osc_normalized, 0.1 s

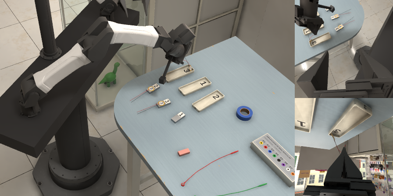R 453 180 79, 8 72 -69, -99 15 4, 0. L 243 215 230, 41 -56 -72, -82 -57 -2, 75. Camera 797 -1062 1225, -24 64 -73, 92 40 4

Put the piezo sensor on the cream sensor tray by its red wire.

[0.003, -0.026, -0.032, 0.007, -0.001, 0.071, 1.00, 0.000, 0.000, 0.000, 0.000, 0.000, 0.000, -1.00]
